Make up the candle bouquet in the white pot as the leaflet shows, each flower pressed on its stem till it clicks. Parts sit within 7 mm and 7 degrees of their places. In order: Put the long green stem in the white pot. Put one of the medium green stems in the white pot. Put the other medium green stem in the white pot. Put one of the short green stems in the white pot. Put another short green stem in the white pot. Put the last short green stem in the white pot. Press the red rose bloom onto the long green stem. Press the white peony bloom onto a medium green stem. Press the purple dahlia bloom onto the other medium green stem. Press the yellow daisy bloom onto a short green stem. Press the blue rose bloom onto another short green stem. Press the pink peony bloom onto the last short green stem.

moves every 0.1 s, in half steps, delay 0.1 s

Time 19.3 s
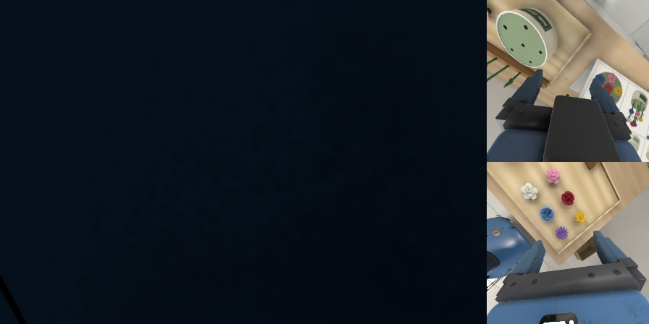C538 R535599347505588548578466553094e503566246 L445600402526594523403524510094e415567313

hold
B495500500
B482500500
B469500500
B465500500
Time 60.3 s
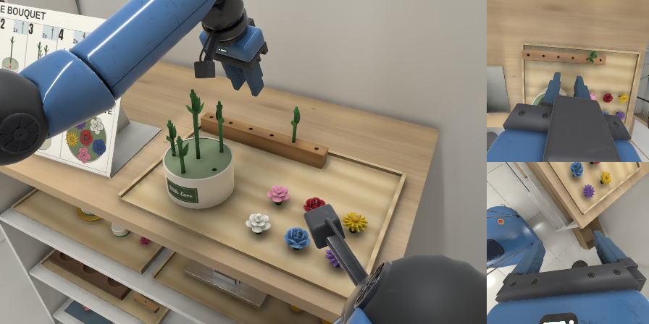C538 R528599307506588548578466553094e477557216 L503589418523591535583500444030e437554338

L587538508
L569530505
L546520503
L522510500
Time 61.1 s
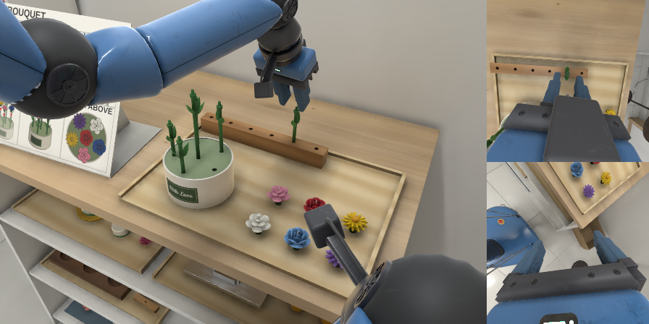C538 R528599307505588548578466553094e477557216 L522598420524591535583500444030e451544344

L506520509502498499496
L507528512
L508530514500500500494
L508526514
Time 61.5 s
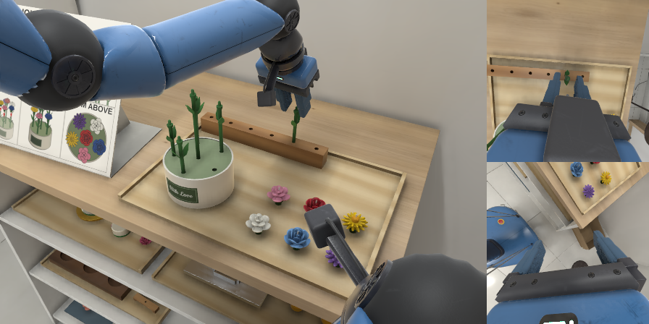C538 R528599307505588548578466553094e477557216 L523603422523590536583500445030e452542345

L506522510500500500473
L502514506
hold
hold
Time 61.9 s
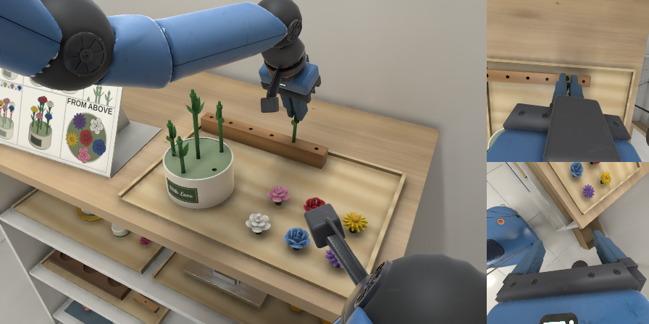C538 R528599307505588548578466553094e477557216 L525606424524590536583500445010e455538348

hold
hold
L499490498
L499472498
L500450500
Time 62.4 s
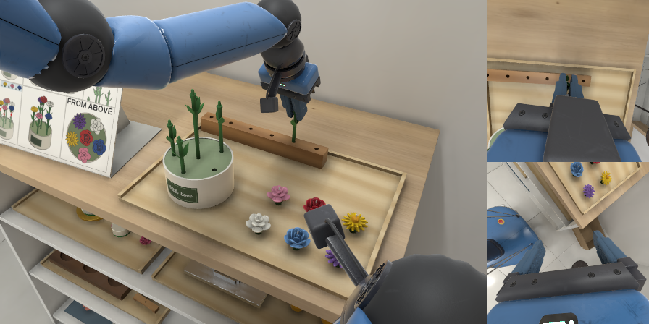C538 R528599307505588548578466553094e477557216 L524606424524590536583500445010e454539348

L497438497
L485434484
L470440469
L455456451500502500500
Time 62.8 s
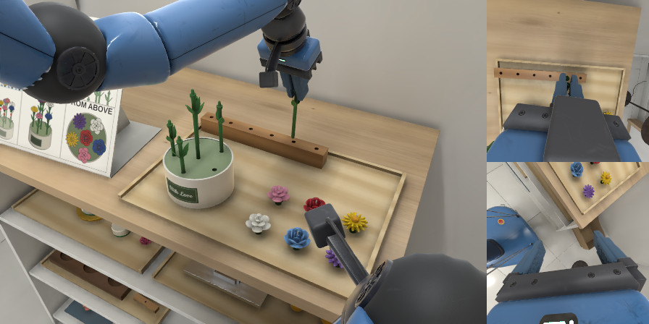C538 R528599307505588548578466553094e477557216 L523593423524590536583500445010e452542345

L441472439
L432484432500502500500
L428488434502502499500
L427492436502504499500
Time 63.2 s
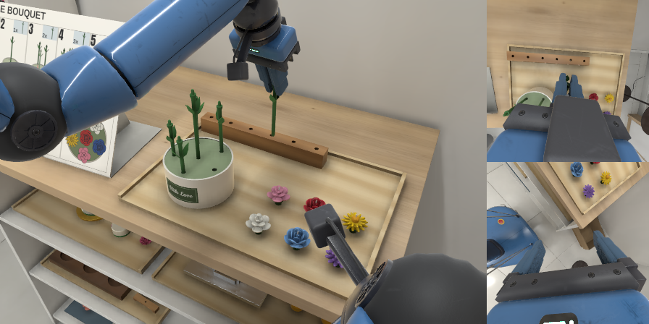C538 R528599307505588548578466553094e477557216 L511585410525590536583500444010e442553335

L427496436
L429498440500502500500
L434500449500504500500
L448500461
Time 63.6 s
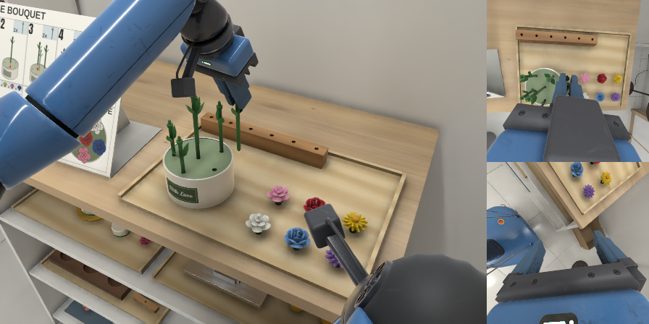C538 R528599307505588548578466553094e477557216 L495584396526589536581500442010e428562322

L464500474
L481502486500500500500
hold
hold
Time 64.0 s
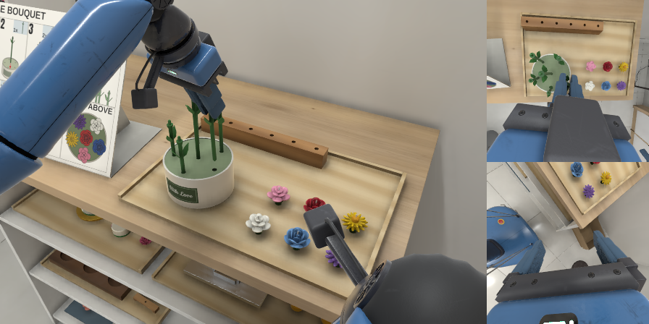C538 R528599307505588548578466553094e477557216 L487584390527589536580500440010e421565316

hold
L501508502499500503500
L501518502497500503500
L500518500
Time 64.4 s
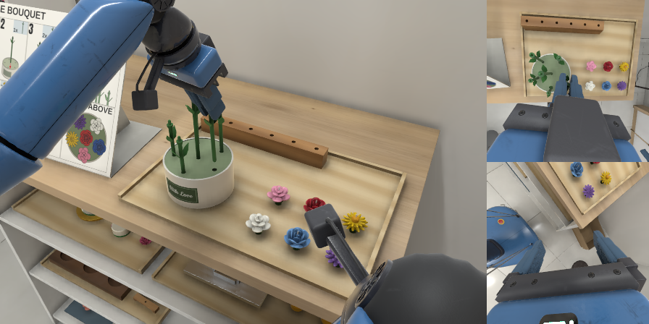C538 R528599307505588548578466553094e477557216 L487585390526590536580500441010e421565316

L500514500
L500516500
L500520500
L499532498
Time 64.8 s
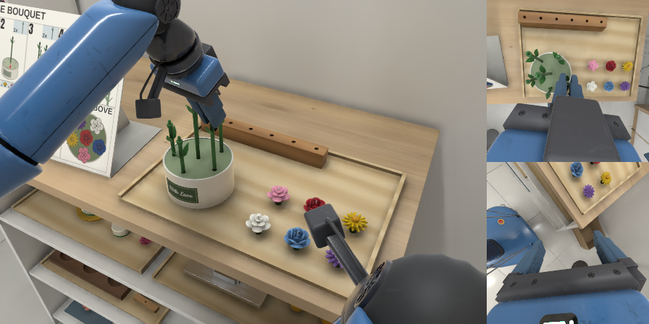C538 R528599307505588548578466553094e477557216 L487588390526590535580500441010e421565315

L502542499501500502500
L502540499
L502532499501502502500
L499518498
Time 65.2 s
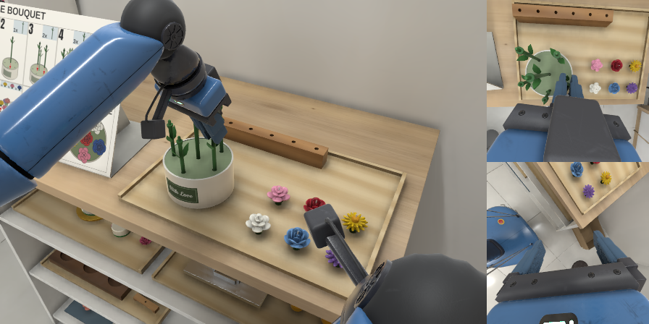C538 R528599307505588548578466553094e477557216 L487597390525590535580501441010e420565314

hold
hold
hold
L500500500500498500510
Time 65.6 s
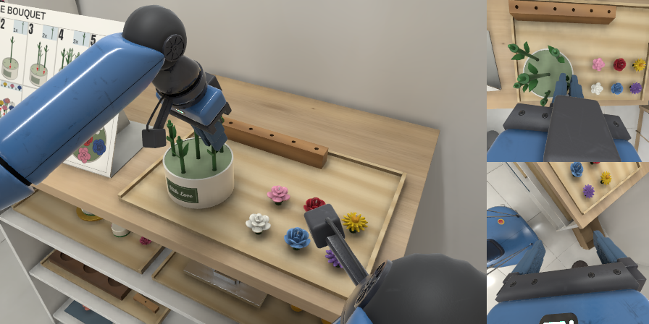C538 R528599307505588548578466553094e477557216 L487599390525590535580502440010e419565313

hold
L500500500500500500500
hold
L500498500
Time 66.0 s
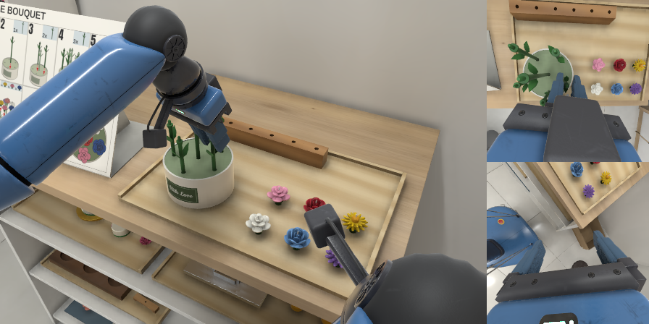C538 R528599307505588548578466553094e477557216 L487599390524590535580502440020e419565313

hold
hold
hold
hold
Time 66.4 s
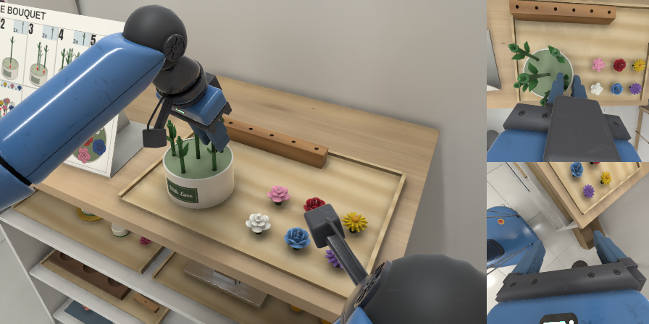C538 R528599307505588548578466553094e477557216 L487599390524590535580502440020e419565313

L497484493
L495466483500504500506
L509460468500514500500
L528466457498524501514
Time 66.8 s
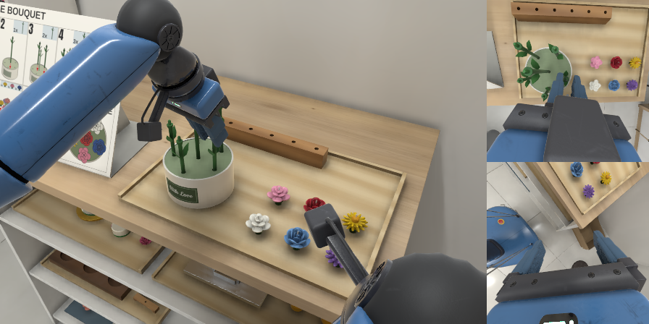C538 R528599307505588548578466553094e477557216 L487594387525590535579502438020e419566313

L550494458498530501500
L567524467498534501509
L576546474498536501500
L579558483498536501508
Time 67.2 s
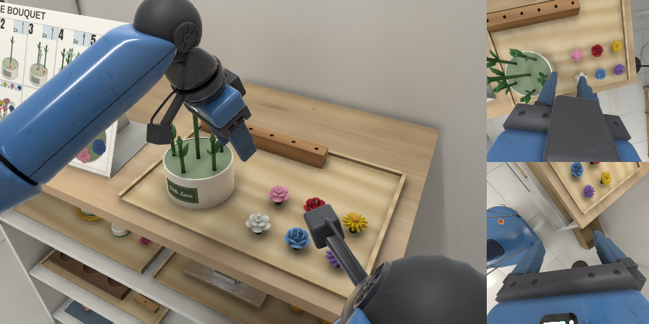C538 R528599307505588548578466553094e477557216 L499595379532591527562501421041e421565313

L580564490498536501500
L578564495497536499507
L574562501499534498500
L566556504500532500504
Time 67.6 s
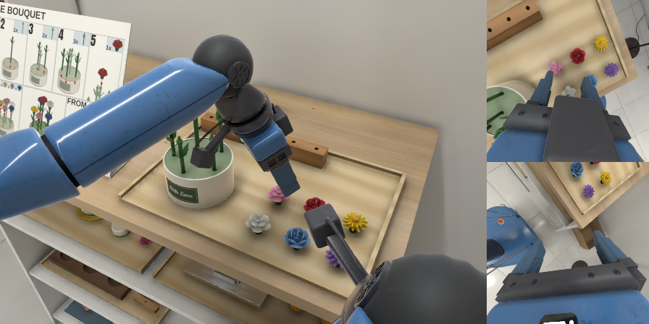C538 R528599307505588548578466553094e477557216 L516609377537591516538500407056e430563318

L551544503500526500500
L536530503499518498500
L516514502
L503502501500502500500
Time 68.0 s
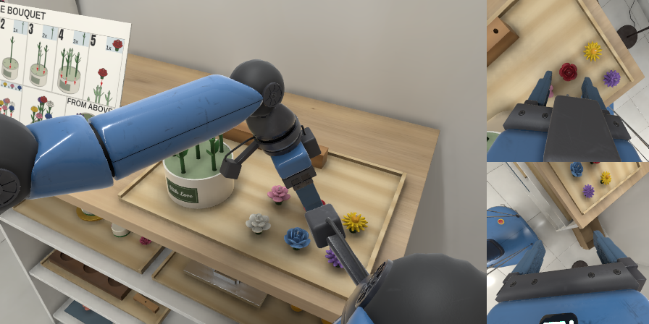C538 R529599307505588548578466553094e477557216 L527618377540591509521500402060e439558324

hold
hold
L504510500500500500497
L510522503500500500495
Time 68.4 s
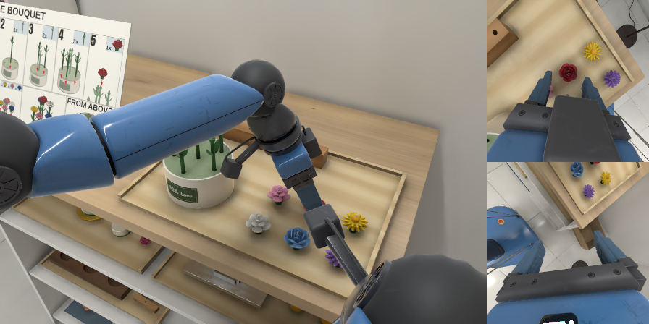C538 R528599307505588548578466553094e476557216 L527618377540591509521500402060e439558325

L512528504
L514530503
L513528501500500500497
L511524500500500500460
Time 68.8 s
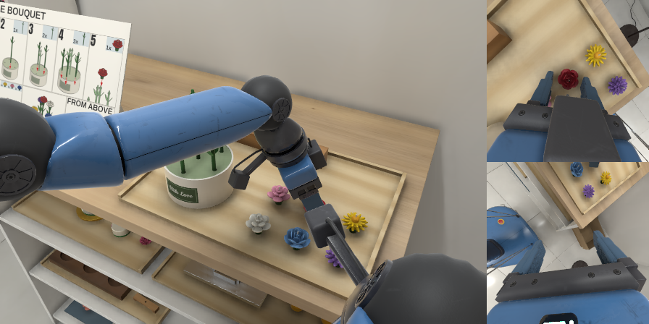C538 R528599307505588548578466553094e477557216 L530625378539592508521500402053e442556327

L506514500500500500460
L502506499500500500460
hold
hold
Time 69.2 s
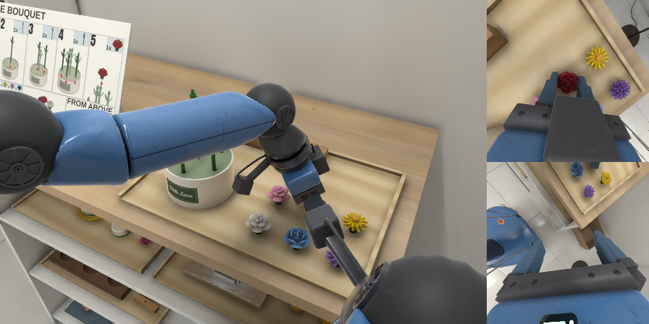C538 R528599307506588548578466553094e477557216 L531627378540591509521500402039e445555328

L500490500
L498470501
L490444508500498500500
L478430515500494500500
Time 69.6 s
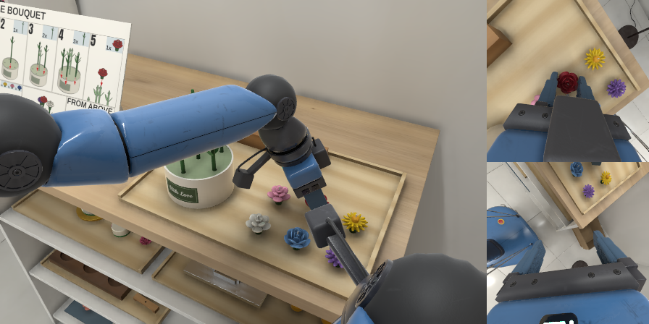C538 R529599307505588548578466553094e476557216 L531622379539591509521500402039e444555327

L460424524500486500500
L445426530500478500500
L440428533500472500500
L439430535500470500500
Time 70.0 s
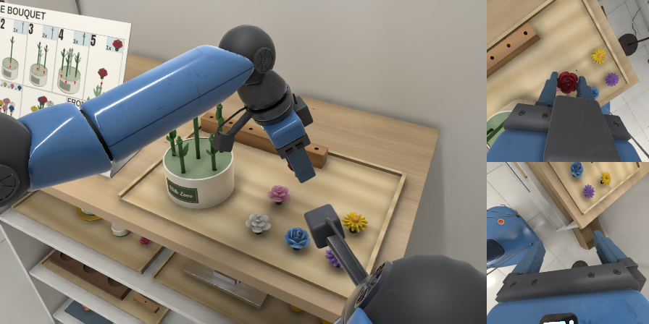C538 R528599307505588548578466553094e477557216 L521606384539591514533500406039e438558326

L439430535500470500500
L436432534498468501500
L433432533498468501500
L431434532501468502500
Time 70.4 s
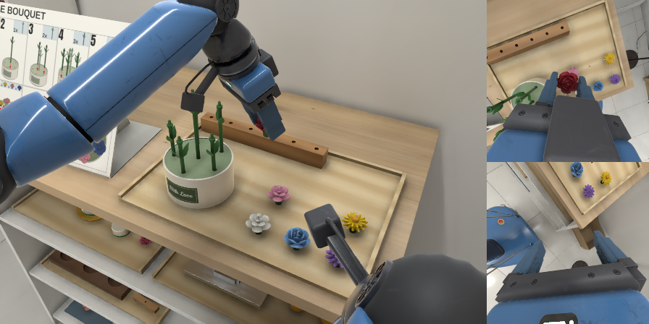C538 R528599307505588548578466553094e476557216 L507590392535591522555499416039e433560325

L425438528501468502500
L422444525500468500500
L418452522500472500500
L422462516500476500500
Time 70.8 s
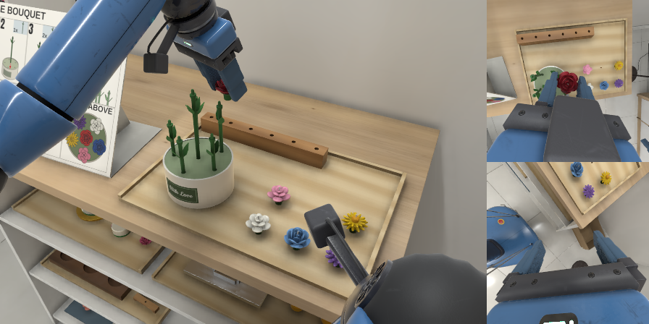C538 R528599307505588548578466553094e477557216 L491577398529591530573500431039e429561326

L436476508499480503500
L456488503499486503500
L477494503
hold
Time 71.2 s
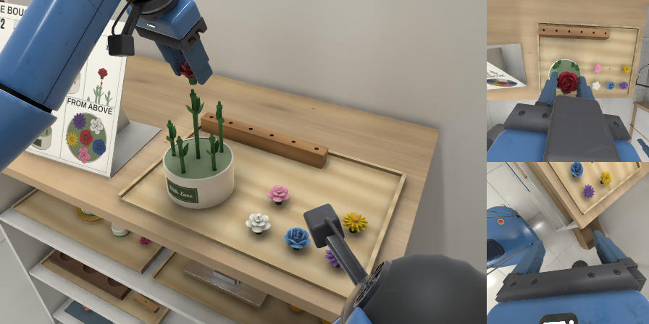C538 R528599307505588548578466553094e477557216 L478572399524591533581500441039e425562325

hold
hold
L499504498497500499500
L501510497493500499500
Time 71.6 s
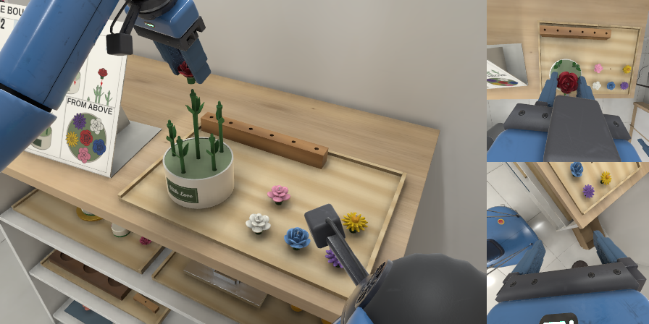C538 R528599307505588548578466553094e477557216 L478572399524591533581500441039e425562325

L499512498
L500510500
L500512500
L499516498
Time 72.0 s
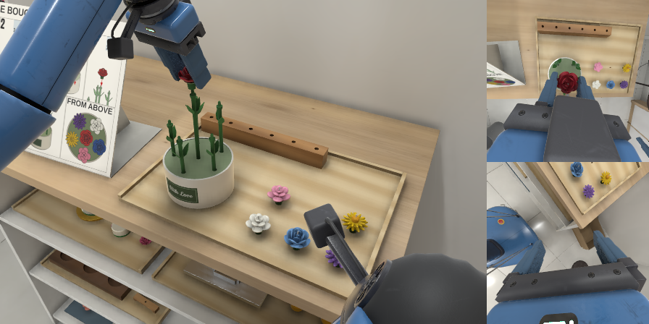C538 R528599307505588548578466553094e477557216 L478575399524592530581498441039e425562326

L499524498
L500526500
L499526496
L499528498
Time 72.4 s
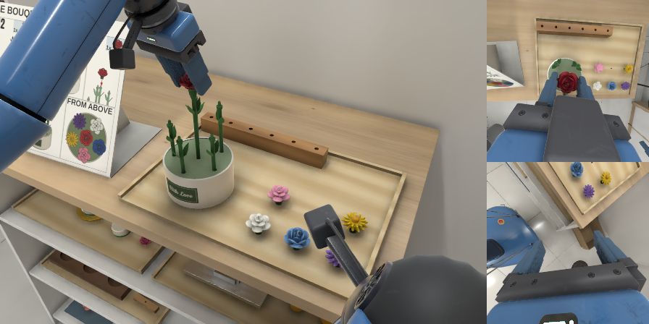C538 R528599306505588548578466553094e477557216 L478577399525592531581498441039e424563324

L500528500
L501526502
L501514502
L500502500
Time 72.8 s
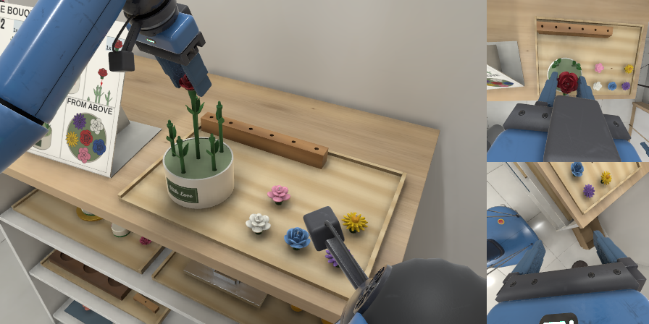C538 R528599306505587548578466553094e476557216 L478577399525591532581498441039e423563323

L497492493497500503500
L496486484500500504500
L496486484
hold
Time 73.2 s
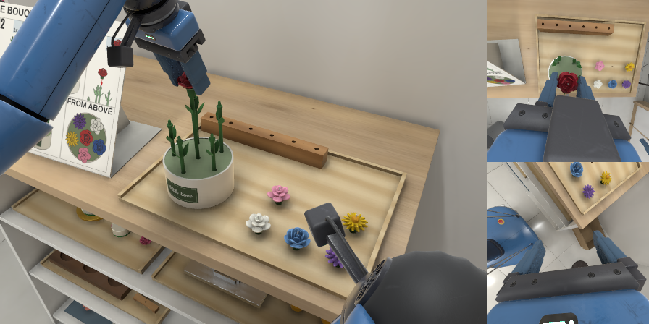C538 R529599307505588548578466553094e477557216 L478576397523592531581500441039e424563323

hold
hold
L501510502
L500516500500500500511
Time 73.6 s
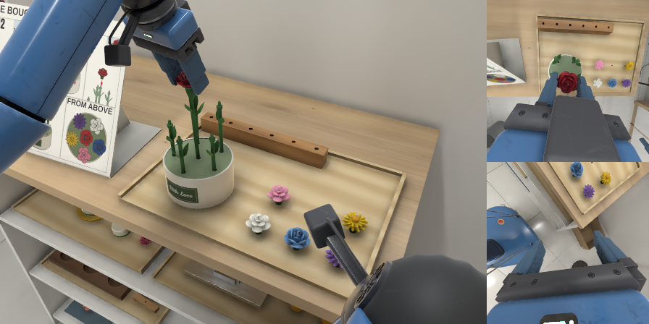C538 R528599307505588548578466553094e477557216 L477576396523592531581500441039e424563323

L499510498
L499502498
hold
hold
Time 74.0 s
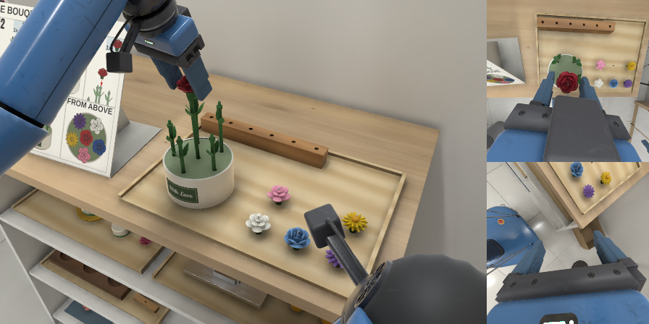C538 R528599307505588548578466553094e477557216 L477578396522592531581500441050e423563322

hold
L496484495
L494468485
L501462465500504500500
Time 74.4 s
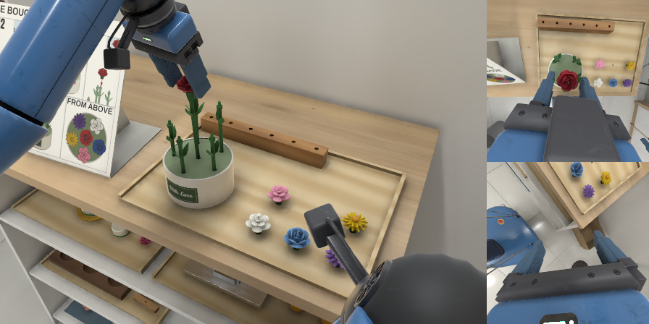C538 R528599307505588548578466553094e477557216 L477575396523592531581500441050e423563322

L512470444500510500503
L528500429500518500500
L542532427500524500500
L547558440500528500500
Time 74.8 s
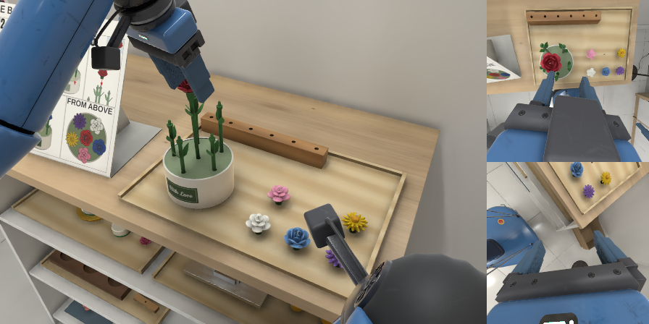C538 R528599307505588548578466553094e477557216 L481573383526592529574500433050e423564318

L548576457499530498505
L546586469499532498500
L542590477499534498500
L539592480499534498500
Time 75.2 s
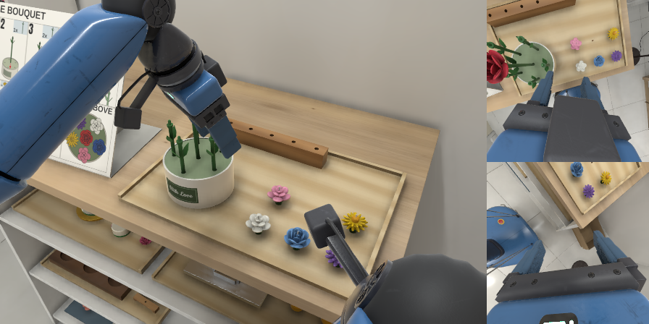C538 R528599307505588548578466553094e477557216 L491590373532592522557500418055e418566311

L538590483500532500504
L537588485500530500500
L535580486499528498500
L526562490501522497500
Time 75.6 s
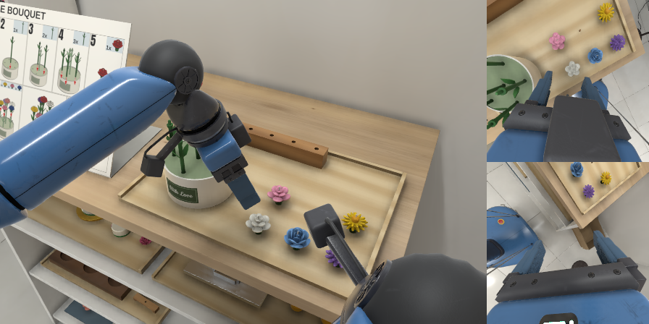C538 R528599307505588548578466553094e477557216 L500610369536592514535500406059e418566310

L517542495501516497500
L508520499500508500500
L502506499500502500500
hold
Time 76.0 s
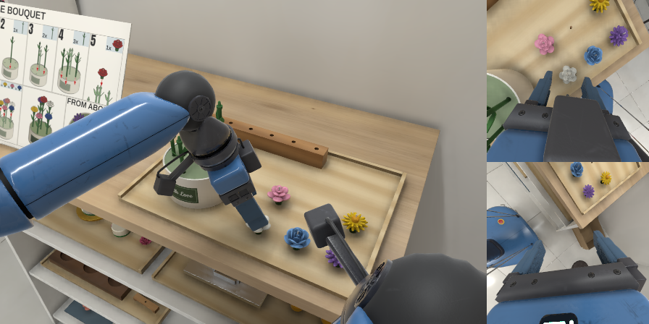C538 R528599307505588548578466553094e477557216 L503618368538592510526500403059e420566311

hold
L504508500
L509520501500500500496
L512528502
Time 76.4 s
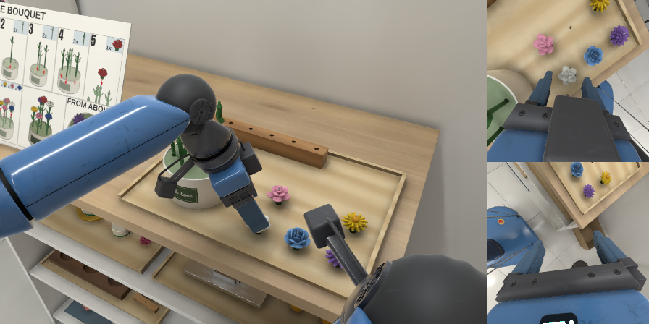C538 R528599307505588548578466553094e477557216 L504619368538592510526500403059e420566311

L514532503500500500494
L512530504
L509524501500500500460
L504514500500500500460
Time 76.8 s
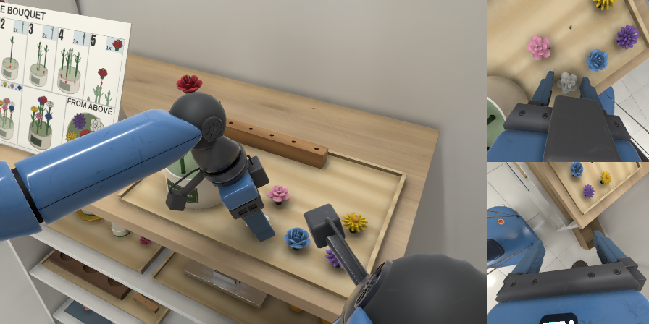C538 R528599307505588548578466553094e477557216 L507626369538592510526500403046e422565313

L503504501500500500460
hold
hold
hold
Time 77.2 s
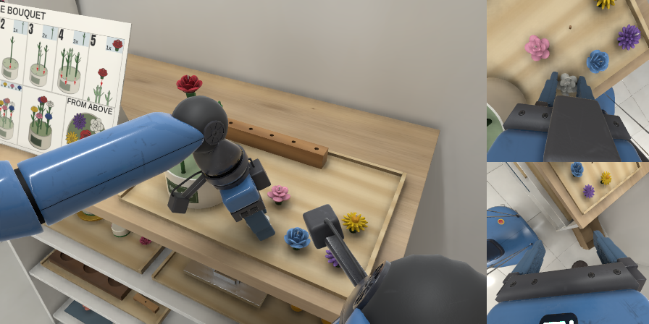C538 R528599307505588548578466553094e476557216 L507627369538592510526500403039e423565313

hold
hold
hold
L500488500
L501470502
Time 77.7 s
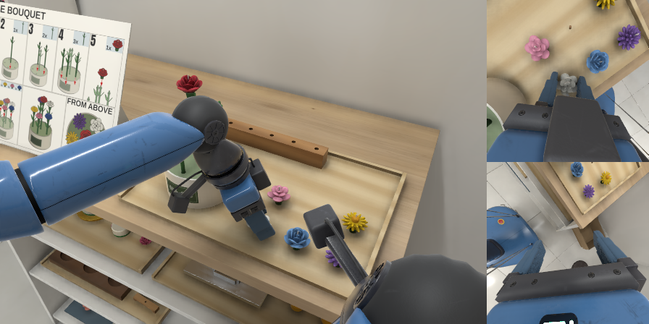C538 R528599307505588548578466553094e476557216 L507626369538592510526500403039e423565313

L499446507500498500500
L493428516500494500500
L488420529500488500500
L484418541500482500500
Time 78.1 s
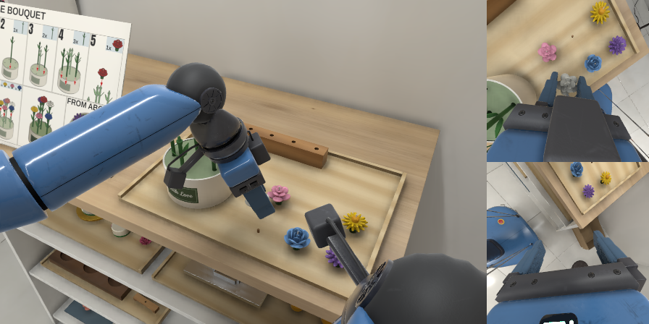C538 R528599307505588548578466553094e477557216 L506613371538592511529500404039e422565313

L481418550500478500500
L480422553500478500500
L478424554500478500500
L477426555499476503500
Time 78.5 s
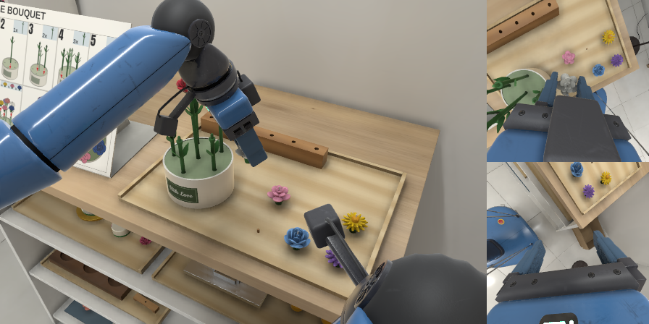C538 R528599307505588548578466553094e477557216 L502595382536592517544500410039e425564318

L475432555499476503500
L472444554500478500500
L477460544500484500500
L482476531500488500500
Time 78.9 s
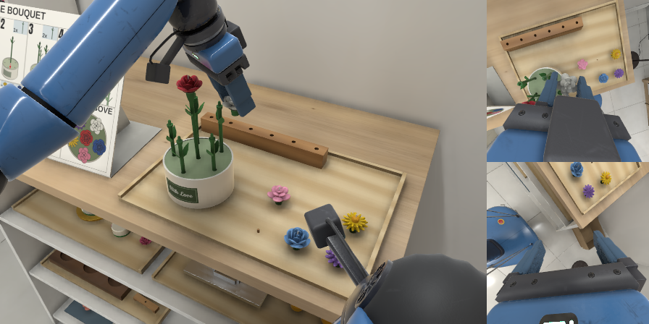C538 R528599307505588548578466553094e477557216 L496582394532592523559499419039e429561325

L491488516
hold
hold
hold
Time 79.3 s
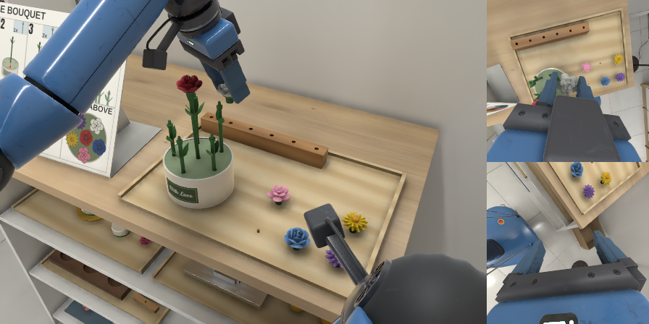C538 R528599307505588548578466553094e476557216 L494579397531592524562499422039e430560328

L500500500
L494502507
L485504517
L479504523
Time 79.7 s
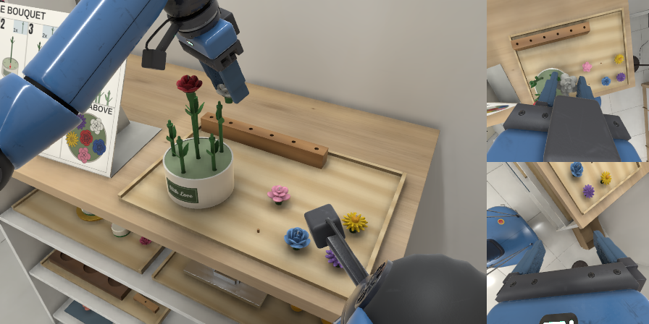C538 R528599307505588548578466553094e477557216 L493580398531592524562500421039e430560328

L477504524503500501500
L483506517
L492508507
L499510503
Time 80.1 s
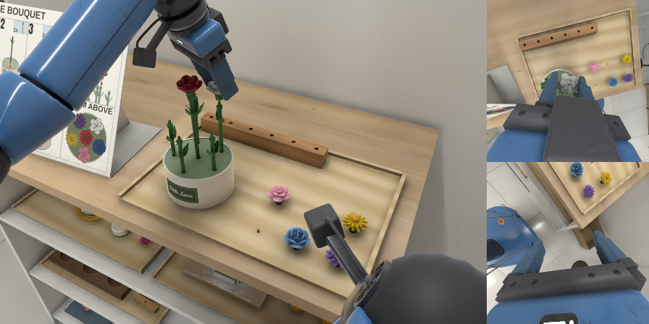C538 R528599307505588548578466553094e477557216 L489581403530592525562501421039e428560329

L500514500
L499520498
L500526500
L500524500
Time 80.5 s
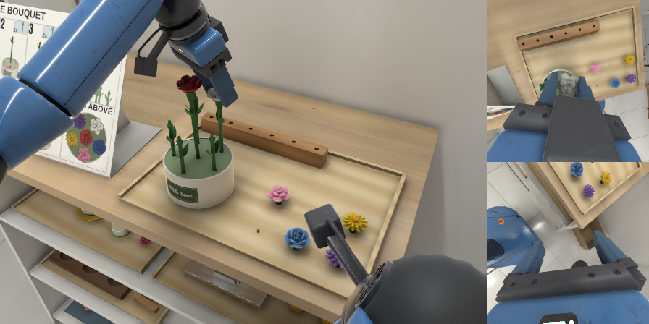C538 R528599307505588548578466553094e477557216 L490584403531592525562501421039e428560329

L499528498
L499528498
hold
L499522503
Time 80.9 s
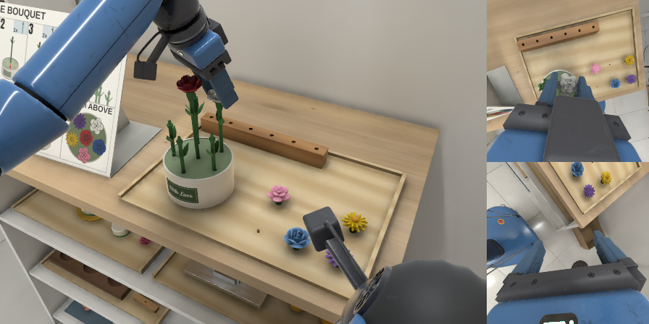C538 R528599306506587548578466553094e476557216 L489585402531591526562501421039e427561328

L499508503
L499498503
L496488501498500501500
L495484498
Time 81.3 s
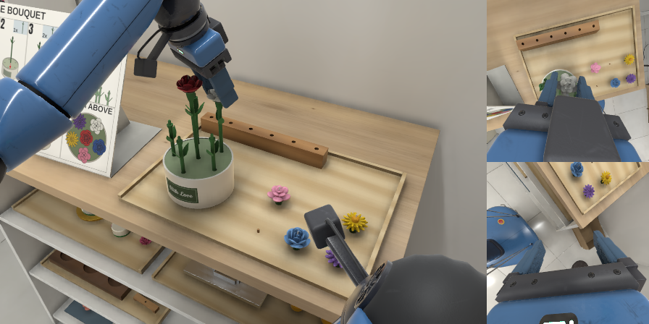C538 R528599307505588548578466553094e477557216 L489584403531592525562500421039e428561328

hold
hold
hold
hold
